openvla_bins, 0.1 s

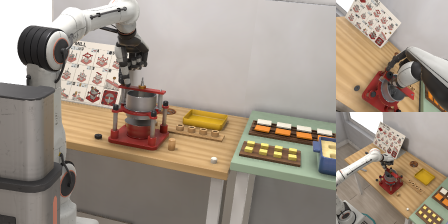R -160 -120 1593, -7 95 30, 16 -28 95, 7, tips 3 46 177, 39 85 179, 9 63 98, -14 58 89, -31 58 79. Base. Camera 596, 8 -95 -30

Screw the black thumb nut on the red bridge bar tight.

128 128 128 128 128 128 0 131 130 128 126 125 128 128 128 128 128 128 128 128 128 128 128 128 128
